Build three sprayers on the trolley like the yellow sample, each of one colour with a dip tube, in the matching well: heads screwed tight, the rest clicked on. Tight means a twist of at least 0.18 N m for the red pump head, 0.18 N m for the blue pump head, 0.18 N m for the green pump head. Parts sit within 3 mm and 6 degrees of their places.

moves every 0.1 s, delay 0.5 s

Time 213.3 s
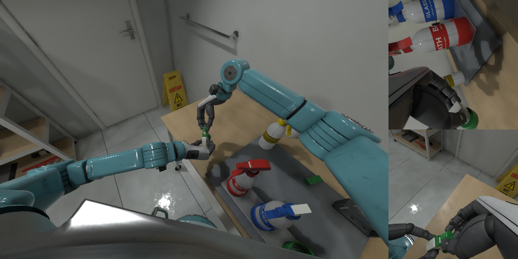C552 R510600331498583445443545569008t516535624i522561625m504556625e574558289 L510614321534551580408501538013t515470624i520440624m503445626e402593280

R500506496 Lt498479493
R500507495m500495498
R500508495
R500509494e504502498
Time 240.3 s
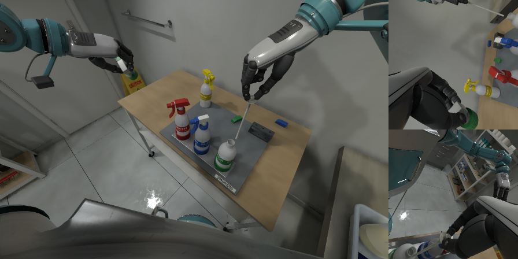C552 R533548312501600501400501495001t515536624i516558625m507545562e602538279 L446549349511581558407528478013t514471624i520441624m503445626e369541272

R500503500500500502500t502509497
R500507501500500503500
R500512501
R500520501500500502500
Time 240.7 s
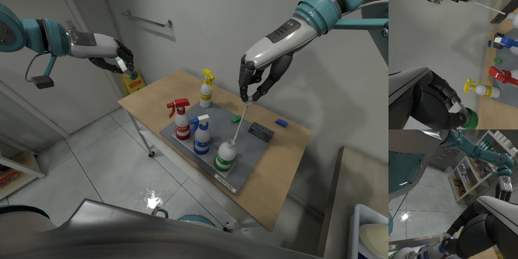C552 R531547311501600500400501493001t515536624i516558625m507545562e601538280 L446549349511581558407528478013t514471624i520441624m503445626e369541272

R500528501e507515494
R500536500e508518492
R500542500
R500546500
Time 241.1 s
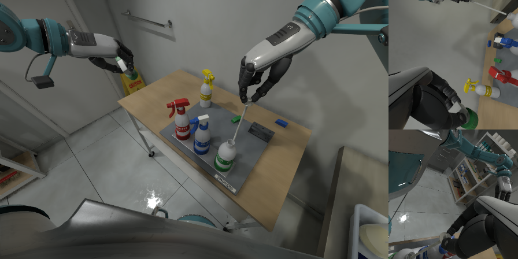C552 R531549311498600500400498493000t516536624i516558625m507545562e602540279 L446549349511581558407528478013t514471624i520441624m503445626e369541272

R500547500
R500545500
R500543500
R500533500
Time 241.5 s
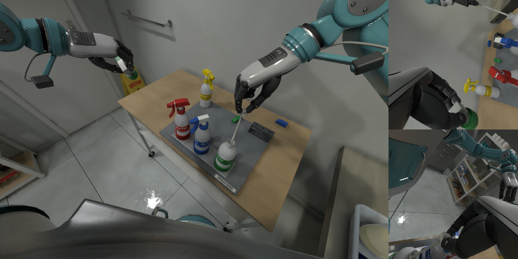C552 R531559311497600500400497493000t516536624i516558625m507545562e605546277 L446549349511581558407528478013t514471624i520441624m503445626e369541272

R500522500
R500510500
hold
hold
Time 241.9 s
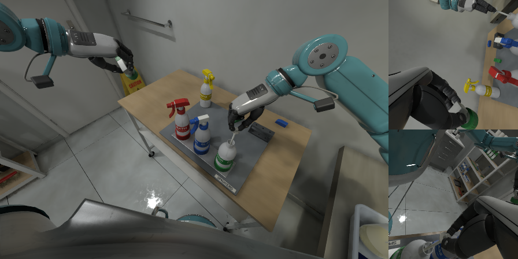C552 R531579311497600500400497493000t516536624i516558625m507545562e606557273 L446549349511581558407528478013t514471624i520441624m503445626e369541272

R500501500
R501503500
R501505500499500499500
R501506500
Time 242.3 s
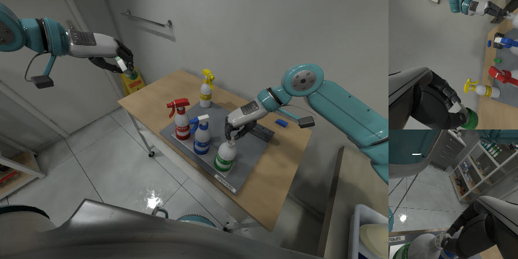C552 R531589311497600500400497493000t516536624i516558625m507545562e607562270 L446549349511581558407528478013t514471624i520441624m503445626e369541272

R500505500
R500504500
hold
hold
hold
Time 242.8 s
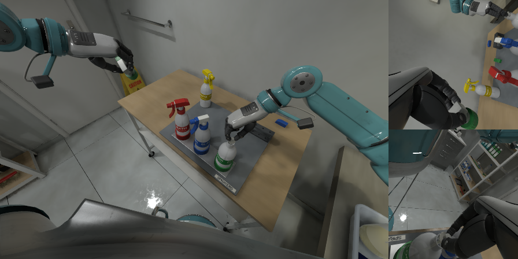C552 R531590311497600500400497493000t516536624i516558625m507545562e607562270 L446549349511581558407528478013t514471624i520441624m503445626e369541272

R500500499500501500500t501504499i501495499
Rt500499500i500499500
R500500500i500501500
Rt500498500i500502500
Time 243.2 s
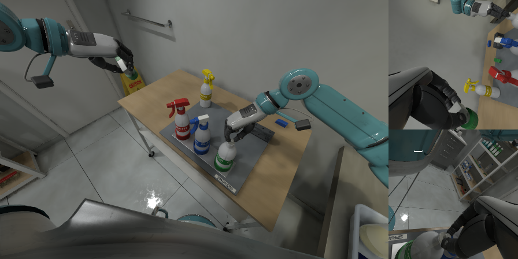C552 R531592311497600499400497493000t516536624i516558625m507545562e606563270 L446549349511581558407528478013t514471624i520441624m503445626e369541272

R500497500500499500500t500498500i500502500
R500493500t500498500i500503500
R500487500t500494500i500506500m500499504
R500484500t499494500i499506500
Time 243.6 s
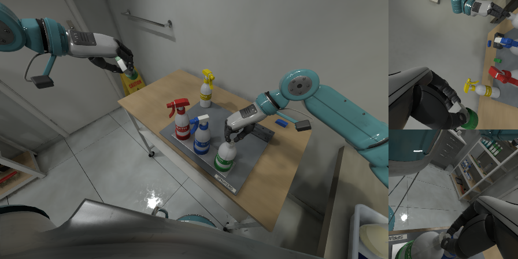C552 R531592311497600499400497494002t516535624i516559626m507545562e607563270 L446549349511581558407528478013t514471624i520441624m503445626e369541272

R500485500m500499508
R500489500t499497500m500500505e501492502
Re501493502
Rm500500502
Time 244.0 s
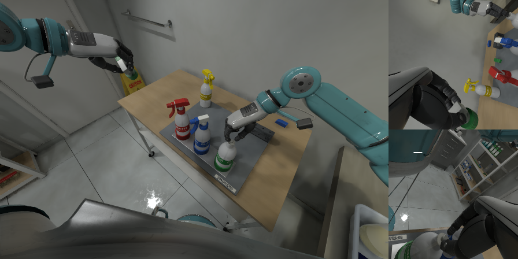C552 R531590311497600499400497493006t516533624i516562625m507545562e607562270 L446549349511581558407528478013t514471624i520441624m503445626e369541272

Rm500500502
hold
Rm500500502
Rt500498500i500502500m499500502
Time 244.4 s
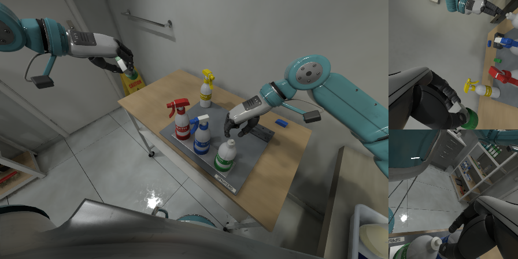C552 R531584311497600499400497493013t515527624i515567626m507544570e607560272 L446549349511581558407528478013t514471624i520441624m503445626e369541272

R500500500t500490502i500511502m499500512
Rt500477502i503525502m498514536
Rt500468500i502529500m498536549
Rt500470497i502524497m498558540
Ri504516496m499545519
Ri503508498m500526504
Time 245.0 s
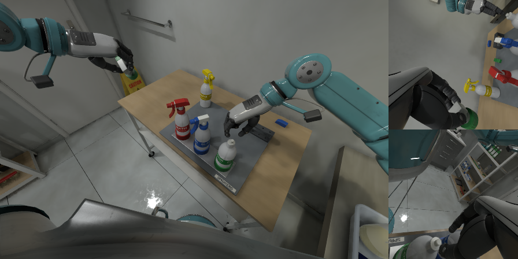C552 R531584311497600499400497493015t515526624i515568626m506543573e607559272 L446549349511581558407528478013t514471624i520441624m503445626e369541272

Ri503506498m500514499
hold
hold
hold
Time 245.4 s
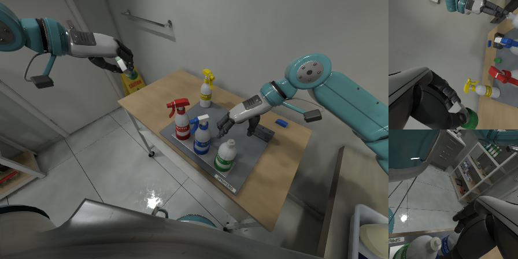C552 R531584311497600499400497493084t515493625i517599626m504585625e607559272 L446549349511581558407528478013t514471624i520441624m503445626e369541272

hold
hold
hold
hold
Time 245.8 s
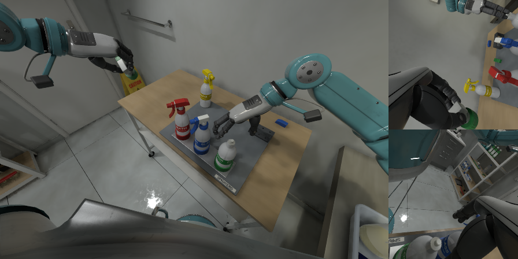C552 R531584311497600499400497493096t515488623i520602625m504605625e607559272 L446549349511581558407528478013t514471624i520441624m503445626e369541272

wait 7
R502496500500502500500
R506490501501505501500
R511481502501510501500
R516475503501514501500
R522475504501517502500
R527479506502518502500
R533486506502518502500
R536492507501518502500
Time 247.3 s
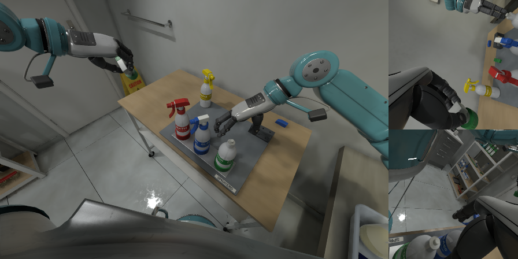C552 R533581311497600500400497498096t515488623i520601626m504606625e608558271 L446549349511581558407528478013t514471624i520441624m503445626e369541272

R538496507501518502500
R538497508501518502500
R537497508502517502500
R534497507502515502500
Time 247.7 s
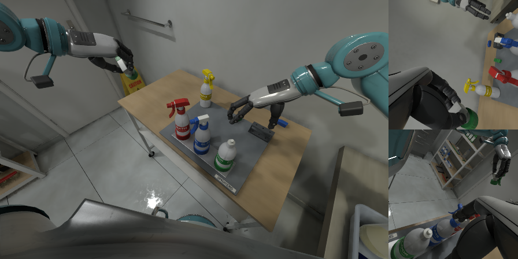C552 R543572313495600503403494522096t515488623i520601626m504606625e615553265 L446549349511581558407529478013t514471624i520441624m503445626e369541272

R525498505501511501500
R516499503500508501500
R507500501500504500500
R502500500
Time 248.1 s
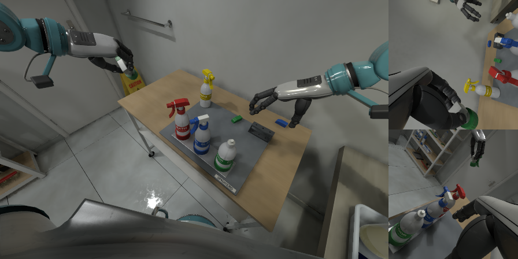C552 R558570316493600507412491546096t515488623i520601626m504606625e623552253 L446549349511581558407529478013t514471624i520441624m503445626e369541272

hold
hold
hold
B502502498
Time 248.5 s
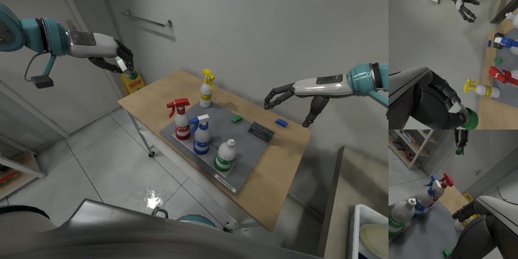C552 R568569318492599509420488559096t515488623i520601626m504606625e626551246 L446549349511581558407528478013t514471624i520441624m503445626e369541272

B509509490
B519519478
B529529467
B537536459
B541540454
B542540453
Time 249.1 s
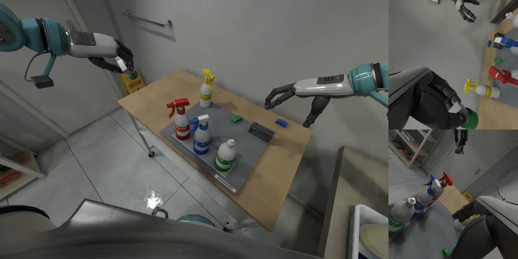C552 R568569318492599509420488559096t515488623i520601626m504606625e627551245 L446549349511581558407528478013t514471624i520441624m503445626e369541273

B540538455
B535534461
R501500500 B527527469
B517517480
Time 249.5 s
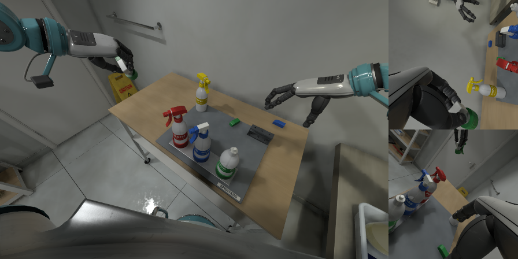C552 R568569318492599509420488559096t515488623i520601626m504606625e627551245 L446549349511581558407528478013t514471624i520441624m503445626e369541272

B507506492
hold
hold
hold
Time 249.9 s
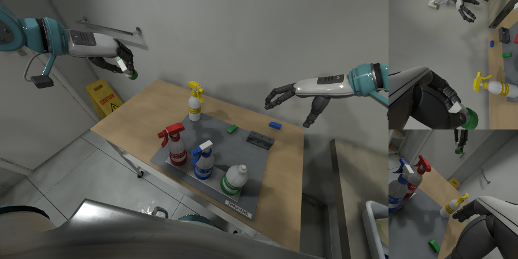C552 R568569318493599509420489559096t515488623i520602626m504606625e627550245 L446549349511581557407528478013t514471624i520441624m503445626e370541272

hold
hold
hold
hold
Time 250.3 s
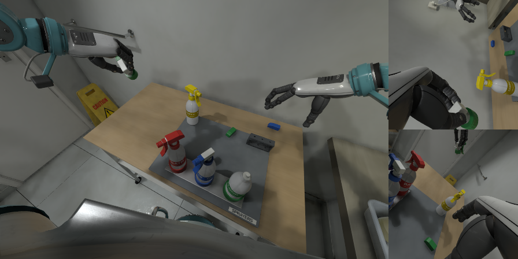C552 R568569318492599509420488559096t515488623i520602625m504606625e627551245 L446549349511581558407528478013t514471624i520441624m503445626e369541272

hold
hold
hold
hold
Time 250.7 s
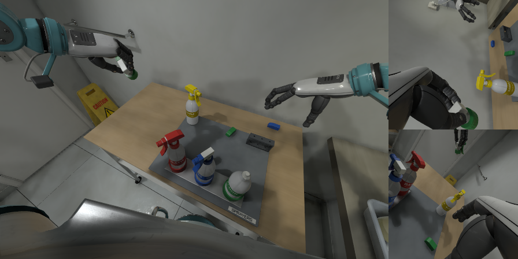C552 R568569318492599509420488559096t515488623i520602625m504606625e627551245 L446549349511581558407528478013t514471624i520441624m503445626e369541272

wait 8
R499503498499502501500t500504501i501501499m500498500 L505501496499502501500
R498508496498505503500t500508501i501497500m500494500 L512502491498505502500
R497515493497509506500 L523504483497509503500
R495520489496512509500t500505501i500500499m500494500 L533506476495513505500
R494523487495514511500m500496500 L539507472494516506500
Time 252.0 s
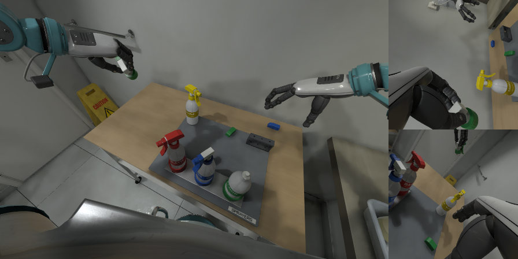C552 R568569318492599509420488559096t515488623i520602625m504606625e627551245 L446549349511581558407528478013t514471624i520441624m503445626e369541272

R494524486495515511500i500504498 L542507470494516506500
R493525486495516511500t500501500i500507498 L543507469494517506500
R493525486495516511500t500505501i500506499m500498501 L542507469493517506500
R494524486494514512500t501500500i500507498m500499500 L542507469493517506500
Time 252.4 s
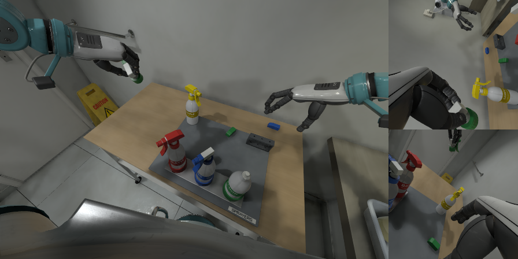C552 R567573316487599507427486566088t515495624i521596627m504601625e628552242 L453551344514583554404525486013t514471624i520441624m503445626e371544276

R495523486494513512500t500499500i500501499 L543507470494517506500
R496521485493510514500i500497499 L543507470494517506500
R496518484493507516500t500502500i500499500m500499500 L543508469493517506500
R497517484493506517500t500499500i500500499m500500501 L543508469493517506500
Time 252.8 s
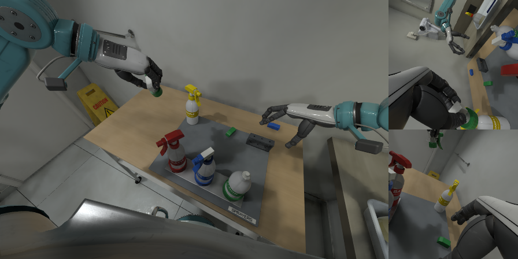C552 R563583310473596504446481582086t515497625i521597627m504598625e630553232 L470554331517589543402515508013t514471624i520441624m503445626e380550290

R497517484492505517500t500499500i500499500 L543507470494517506500
R498517484492505517500i500498500m500501500 L543507470494517506500e550496521
R498516484492505518500 L543508469493516506500
R498517483492506518500 L543509470493516506500
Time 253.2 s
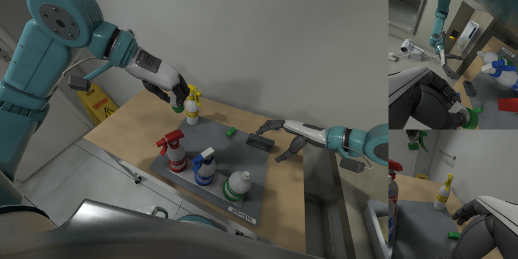C552 R560592304456590502464481591086t515497625i521598626m504597625e631552223 L488557317518594530405508530013t514471624i520441624m503445626e397552304

R497517483492506517500 L542511470494517505500
R497517484492505517500 L541517471494517505500
R497517484493505517500 L539521472494517506500
R497517483493506517500e493520484 L537523474494516506500
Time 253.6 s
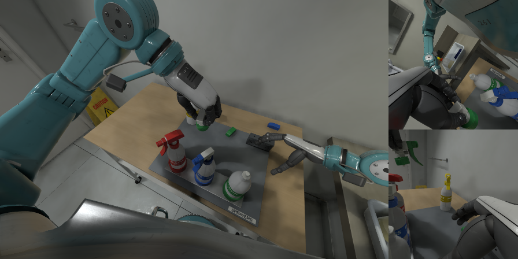C552 R558599297435576497476483596086t515496625i521597625m504597626e632551216 L506560304514597517415503552013t514471624i520441624m503445626e417552315

R496516483492506517500e491524480 L534522476494514505500
R493516484493505516500e488528480 L525517481496511503500
R488516487494504513500e487529483 L516511488498507502500
R480514491496503508500e486529488 L507505495
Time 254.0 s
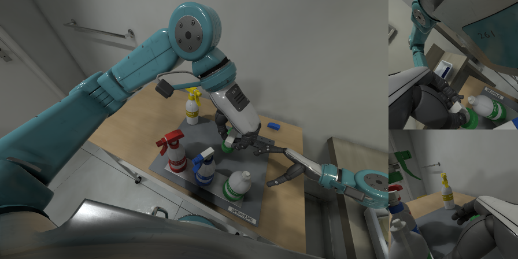C552 R556605290418557495487490599087t515496625i521597625m504597625e631552212 L523566291508600505429502571013t514471624i520441624m503445626e440552318

R473512495e486528493
R470510498499500501500e486526498 L500499500500500499500
R471509499e487523501
R478507500500500500500
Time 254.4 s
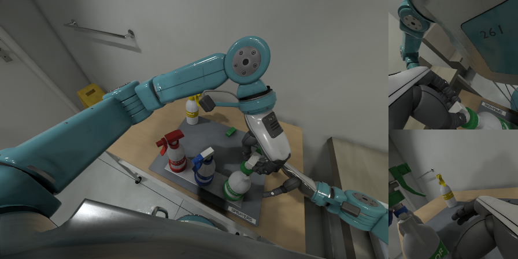C552 R554611284407536498497497600087t515496625i521597625m504597625e627562205 L535575281501600497444503583013t514471624i520441624m503445626e458555315

R486505500
R493502500
hold
R500500500
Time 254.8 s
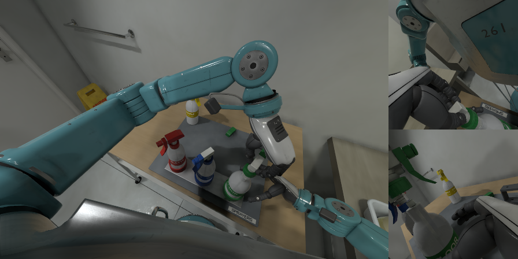C552 R543616282405531498498500600087t515496625i521597625m504597625e622574201 L536575280501600497445503583013t514471624i520441624m503445626e461556314

hold
hold
hold
L495508504495500494500
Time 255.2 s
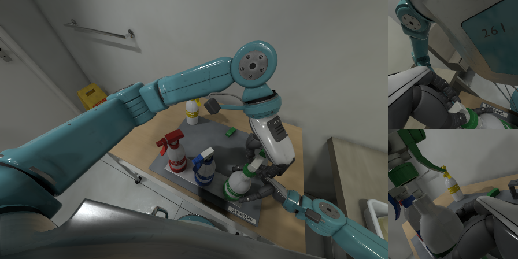C552 R537617282405531499498500600087t515496625i521597625m504597625e619578202 L536575281501600497445503583013t514471624i520441624m503445626e461556314

L491515508489500489500
L488516511486500486500
L490511510487500487500
L494509507491500491500
L497507503494500495500
L500505500
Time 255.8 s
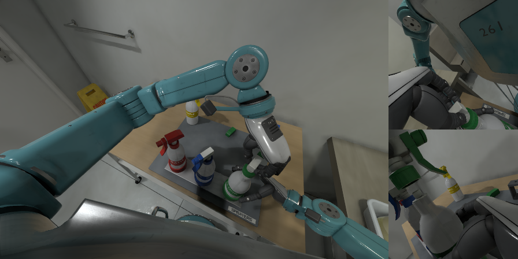C552 R537618282405531499498500600087t515496625i521597625m504597625e619578202 L535577282506600492445510583013t514471624i520441624m503445626e458558314

L502502498
L504500496
L504500495502500501500
L506500494506500505500
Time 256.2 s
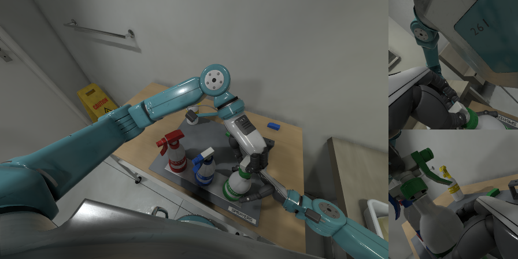C552 R537618282405531499499500600087t515496625i521597625m504597625e619578202 L532582284522595477448532580013t514471624i520441624m503445626e448571311

L507500493511500510500
L509501492513500513500
L508502492513500513500
L505503495509500509500
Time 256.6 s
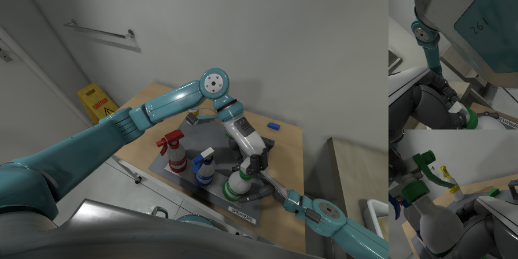C552 R537618282405531499498500600087t515496625i521597625m504597625e619578202 L533583283522594475449533579013t514471624i520441624m503445626e448573310

L501503498506500505500
L499505501
L499506502
L499506501
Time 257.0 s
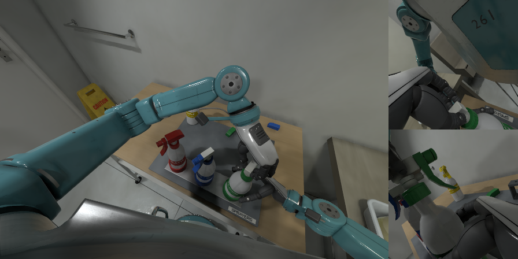C552 R537618282405531499498500600087t515496625i521597625m504597625e619578202 L536583281509599490446513583013t514471624i520441624m503445626e454566312

hold
hold
L500505501
hold
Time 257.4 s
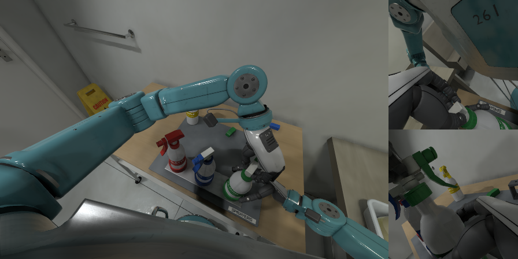C552 R537618282405531499498500600087t515496625i521597625m504597625e619578202 L536584280502600497445503584013t514471624i520441624m503445625e459561313

L500503501
L500499501
L500494500
L500487500
L500483500
L500486500
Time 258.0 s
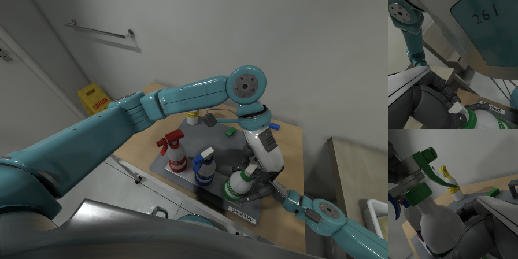C552 R537618282405531499499500600087t515496625i521597625m504597625e619578202 L536584280502600497445503583013t514471624i520442624m503446625e459562313

L500491500
hold
hold
hold
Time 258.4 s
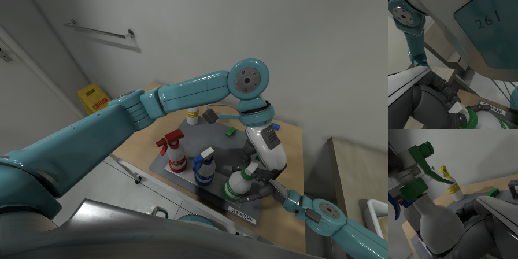C552 R537617282405531499499500600087t515496625i521597625m504597625e619578202 L536580280502600497445503583013t514471624i520441624m503445625e459560313

L501503499501500503500
L502506498503500504500
L502509498503500503500
L501511500
